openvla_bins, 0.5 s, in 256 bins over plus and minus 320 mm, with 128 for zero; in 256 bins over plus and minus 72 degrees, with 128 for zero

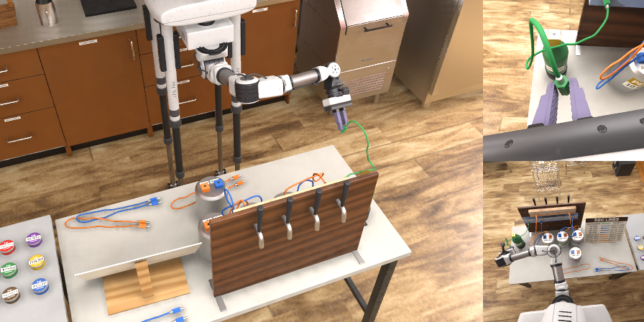R 401 -136 2061, 24 97 4, -83 23 -51, 17. Base. Camera 2450, 1 -71 -71

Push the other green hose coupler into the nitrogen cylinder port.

167 157 108 122 153 124 0 128 128 128
